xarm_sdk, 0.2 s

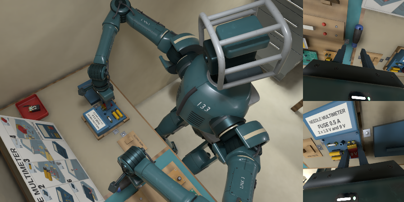R 389 -226 50, -5 15 -99, 26 -95 -16, 25. L 408 137 116, 0 0 -100, 22 -98 0, 45. Base. Camera 496 310 970, -29 -44 -85, -91 41 10
right.set_servo_cartesian([388.7, -225.8, 49.5, -170.9, 0.2, 15.5])
right.set_gripper_position(196)
left.set_servo_cartesian([408.0, 136.6, 115.7, 179.8, -0.1, 12.6])
left.set_gripper_position(348)
base.move(0.0, 0.0, 0.0)

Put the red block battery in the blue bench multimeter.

right.set_servo_cartesian([387.2, -222.7, 47.6, -176.9, 0.2, 15.5])
right.set_gripper_position(0)
left.set_servo_cartesian([408.1, 136.7, 115.7, 179.8, -0.1, 12.6])
base.move(-0.1, 0.0, 0.0)
